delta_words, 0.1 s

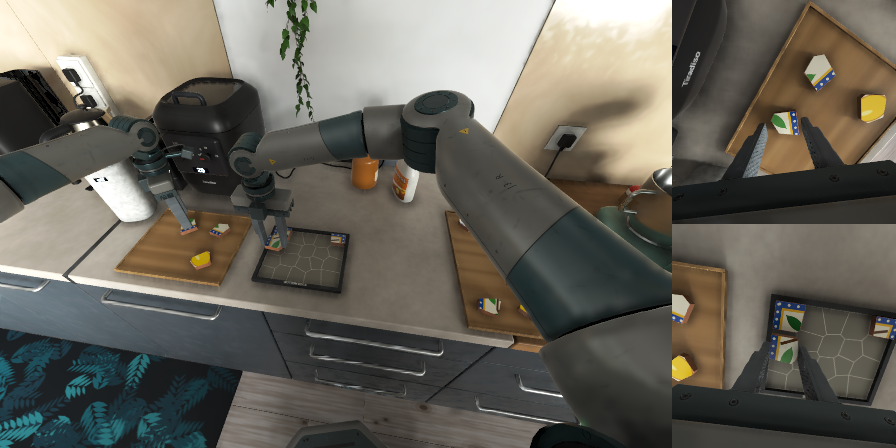R -165 537 451, 0 100 0, 99 0 -15, 45. L -440 536 538, 0 100 0, 52 0 -85, 55. Base. Head -6 46. Camera 586, 0 72 69, 100 0 0

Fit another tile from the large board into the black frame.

R right 3 up 1 away 1 close 10 L right 3 away 1 B500500500 E501500
